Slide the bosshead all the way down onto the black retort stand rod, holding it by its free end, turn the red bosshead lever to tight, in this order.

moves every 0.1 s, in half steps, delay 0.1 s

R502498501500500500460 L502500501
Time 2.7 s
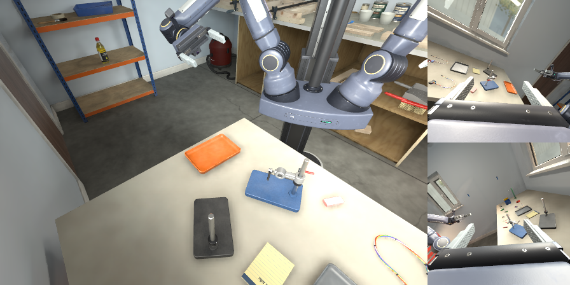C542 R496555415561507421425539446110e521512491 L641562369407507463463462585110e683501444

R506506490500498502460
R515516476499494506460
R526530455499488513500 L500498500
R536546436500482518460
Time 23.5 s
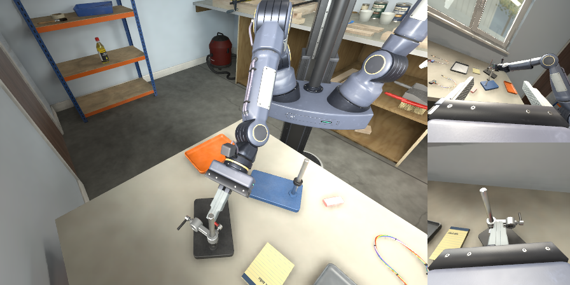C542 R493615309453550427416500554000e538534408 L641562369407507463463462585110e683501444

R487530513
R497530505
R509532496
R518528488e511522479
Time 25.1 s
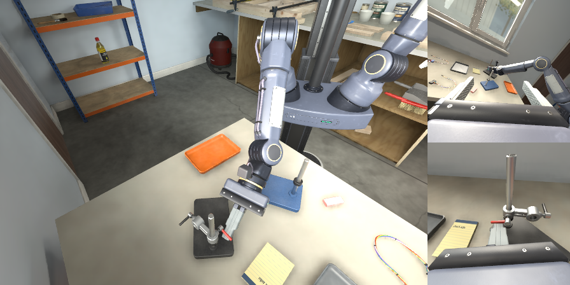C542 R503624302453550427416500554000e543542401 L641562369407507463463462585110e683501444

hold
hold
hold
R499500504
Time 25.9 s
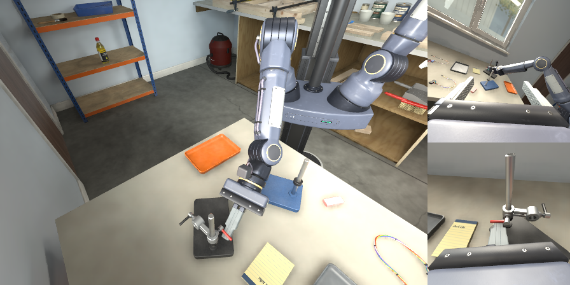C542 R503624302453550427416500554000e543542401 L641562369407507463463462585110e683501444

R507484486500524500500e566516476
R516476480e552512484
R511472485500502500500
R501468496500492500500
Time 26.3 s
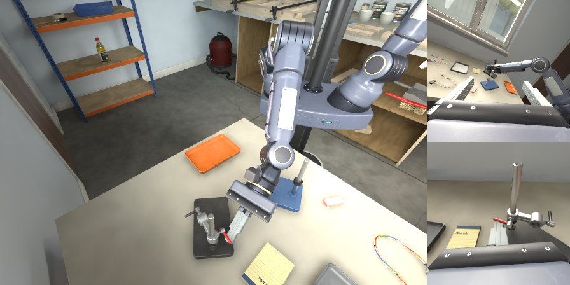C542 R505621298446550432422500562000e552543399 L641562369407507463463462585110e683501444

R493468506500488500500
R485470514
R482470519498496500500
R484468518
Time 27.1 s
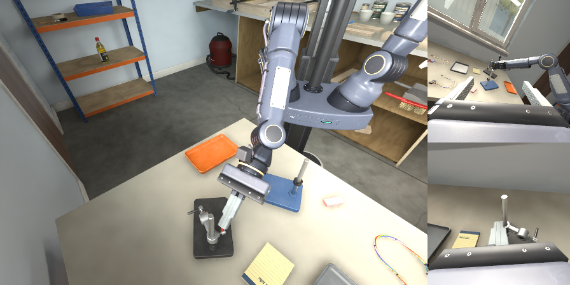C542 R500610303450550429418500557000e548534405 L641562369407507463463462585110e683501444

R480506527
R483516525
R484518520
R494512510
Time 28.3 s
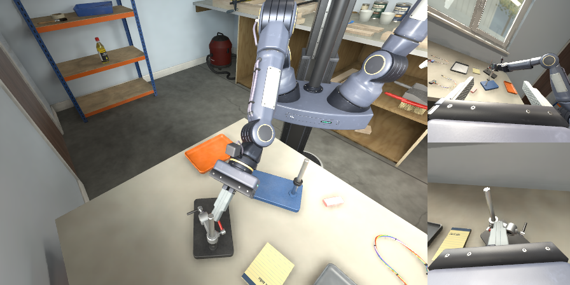C542 R497614308450550429418500557000e542533407 L641562369407507463463462585110e683501444

R509506502
R505506503
R502508501
R501508504
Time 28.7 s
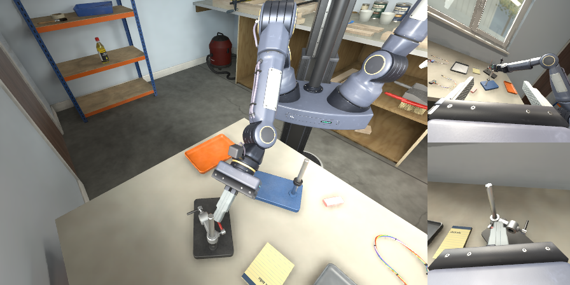C542 R498615308450550429418500557000e542534407 L641562369407507463463462585110e683501444

R500510502
R500510502
R499510502
R500498502500500500500
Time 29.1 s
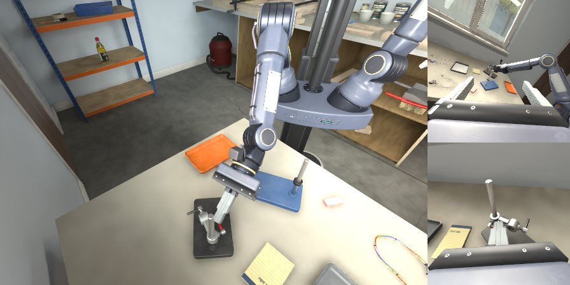C542 R498616308450549429418500557000e541535407 L641562369407507463463462585110e683501444

R500498502
hold
hold
hold
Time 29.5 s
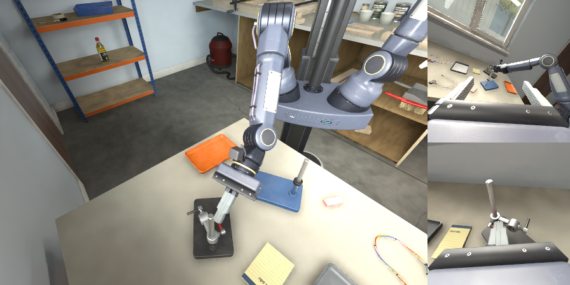C542 R498616308450549429418500557000e541534407 L641562369407507463463462585110e683501444

hold
hold
R502488508502500500520
R505474513
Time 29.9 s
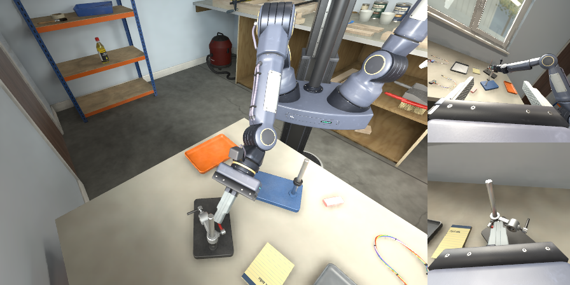C542 R498616309450550429418500557000e542534407 L641562369407507463463462585110e683501444

R516464523
R525466537
R534460549
R540454556
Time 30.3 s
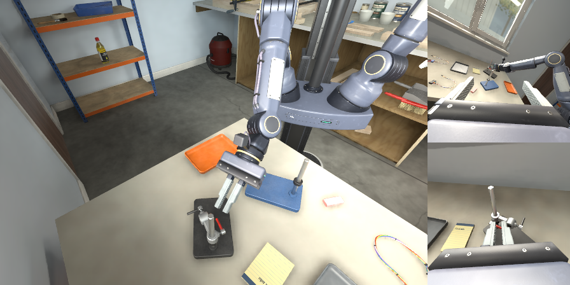C542 R502608315450550429418499557020e543526413 L641562369407507463463462585110e683501444

R542454558
R538458555
R529468543
R520478532
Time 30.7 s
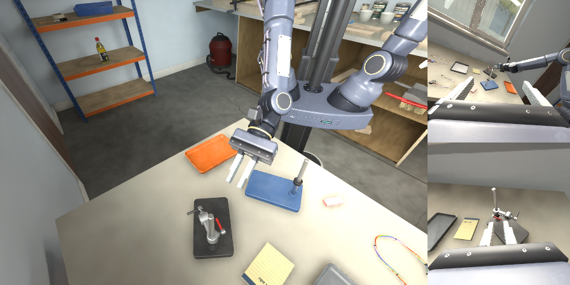C542 R510600326450550429418500557020e545516424 L641562369407507463463462585110e683501444

R510488516
hold
hold
hold
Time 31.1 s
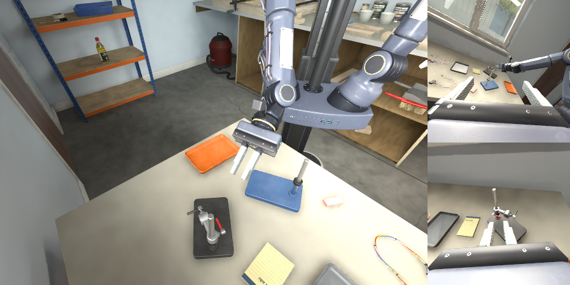C542 R511599328450550429418499557020e546514426 L641562369407507463463462585110e683501444

hold
hold
hold
hold
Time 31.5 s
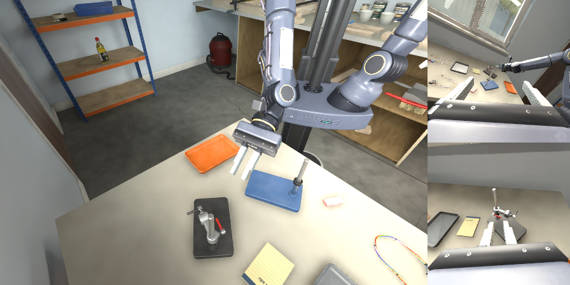C542 R511599328450550429418499557020e546514425 L641562369407507463463462585110e683501444

hold
hold
hold
hold
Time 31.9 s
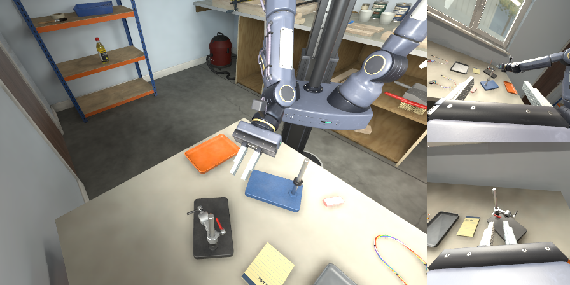C542 R511599328450550429418499557020e546514425 L641562369407507463463462585110e683501444

hold
hold
hold
hold
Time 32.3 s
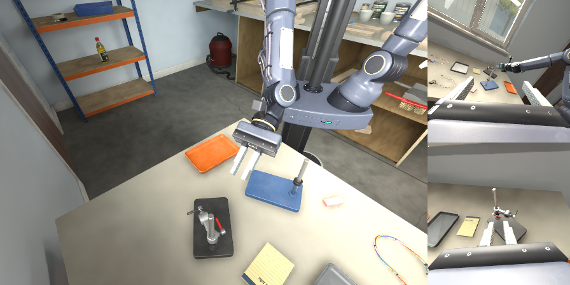C542 R511599328450550429418499557020e546514425 L641562369407507463463462585110e683501444

done
